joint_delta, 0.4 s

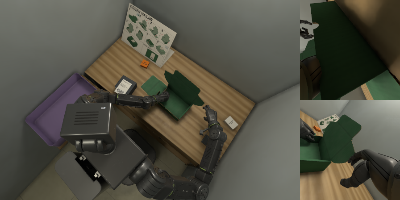R joints 23 45 -26 93 81 -43 -37, 567 -213 176, 27 28 -92, 65 65 39, 50, tips 13 8 104, 20 70 105, 5 71 106, -9 34 56, -18 33 49. L joints 17 25 -56 93 -32 -38 -4, 534 80 55, 80 38 -47, -41 91 4, 0, tips 11 -31 104, 20 -43 105, 5 -42 105, -8 -36 47, -18 -35 43. Torso joints 805. Base. Camera 131 -141 1223, 23 22 -95, 70 -72 1

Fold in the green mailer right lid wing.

R574451470415495468474499t500500500m500500500r500500500l500500500 L475482521480417523541500t503488496i499504498m500506496r500500500l500500501 B500500500
